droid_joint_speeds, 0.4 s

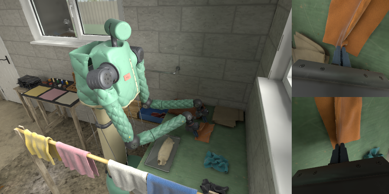R joints 14 -1 -48 91 -11 -82 -41, 656 167 840, 47 0 -88, 88 0 47, 3. L joints 0 9 8 101 12 -74 -96, 703 391 839, 46 0 -89, -89 0 -46, 3. Torso joints 944. Base. Camera 765 -1029 1974, -37 77 -53, 92 40 -6

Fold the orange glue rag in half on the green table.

[-0.01, 0.00, -0.01, -0.02, -0.02, 0.03, 0.02, 0.97, -0.02, 0.00, 0.00, 0.00, 0.00, 0.02, -0.01, 0.97, 0.001, 0.000, 0.000, 0.000]
